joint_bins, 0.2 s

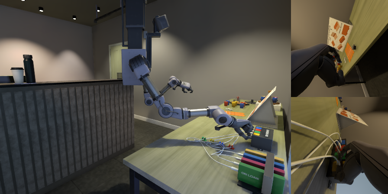R joints 26 8 69 22 -32 -66, 710 -350 860, 59 -40 -70, 70 68 21, 7, tips 15 30 108, 22 58 110, 5 45 63, -12 44 56, -28 41 51. L joints 5 10 130 0 -74 -37, 513 350 1030, 47 50 -73, -84 51 -18, 15, tips 15 -26 108, 23 -67 109, 5 -44 74, -11 -40 66, -27 -38 60. Torso joints 470. Base. Camera 131 -1193 1239, -5 99 -16, 100 5 0

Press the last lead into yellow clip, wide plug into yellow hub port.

127 128 131 126 126 130 30 128 125 128 128 132 128 128 128 128 128 128 128 128 128 128 128 128 128 128 128 128 39 128 128 128 128 128 128 128 128 128 128 128 128 128 128 128 128 128 128 128
